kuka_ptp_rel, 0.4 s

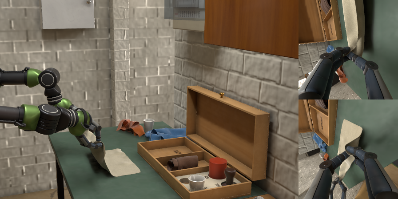R joints -10 -32 107 106 -17 71, 407 -106 128, 58 29 -76, -68 -34 -65, 0, tips 0 -3 146, 12 4 147, -12 5 147. L joints -19 -25 116 0 -80 0, 407 111 127, 73 -25 -64, -60 21 -77, 0, tips 0 4 145, 12 -3 147, -12 -1 147. Torso joints 772. Base. Camera 109 -1396 586, 35 91 -23, 93 -36 0

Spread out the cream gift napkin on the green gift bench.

R: PTP_REL {A1 -0.18, A2 -2.08, A3 -3.10, A4 4.68, A5 -2.28, A6 -6.02}
R: GRIP(0.3)
L: PTP_REL {A1 -2.47, A2 -3.34, A3 -2.64, A4 -0.17, A5 4.33, A6 0.84}
